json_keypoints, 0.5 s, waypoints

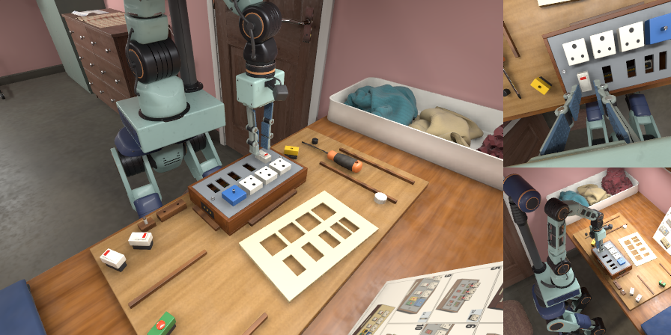R 322 136 889, 0 0 -100, 14 -99 0, 28. Base. Camera 802 -225 1278, -65 45 -61, 58 82 -1
{"arm": {"points": [321.4, 135.9, 1009.1, 318.2, 159.7, 889.1, 325.2, 112.1, 889.1]}, "base": [0.0, 0.0, 0.000]}

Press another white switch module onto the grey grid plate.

{"arm": {"points": [355.1, -61.1, 1030.1, 339.9, -37.4, 910.2, 370.1, -84.1, 910.0]}, "base": [-0.1, -0.2, 0.000]}
